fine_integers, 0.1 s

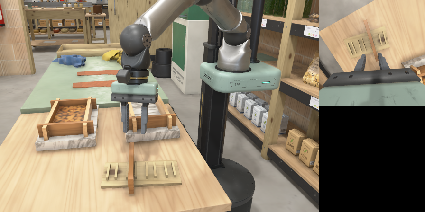R 540 -518 117, 18 -6 -98, -34 -94 0, 36. Camera 1165 -585 443, -90 19 -39, 20 98 1
53979,-51807,11719,30535,-5313,2901,3641

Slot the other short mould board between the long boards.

56431,-52949,9908,30936,-2627,3070,3641
